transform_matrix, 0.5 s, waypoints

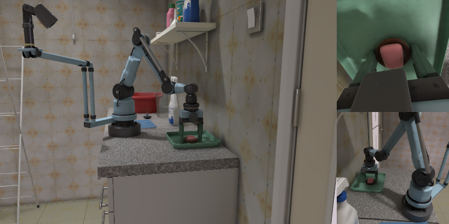R 339 57 18, 0 0 -100, -71 -71 0, 71. Camera 908 -946 329, -56 81 -17, 82 57 0
matrix: 0.708 -0.706 0.002 0.339 -0.706 -0.708 -0.001 0.057 0.002 0.000 -1.000 0.018; gripper: 0.071

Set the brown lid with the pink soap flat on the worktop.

matrix: 0.708 -0.706 0.002 0.335 -0.706 -0.708 -0.001 0.048 0.002 0.000 -1.000 0.060; gripper: 0.066
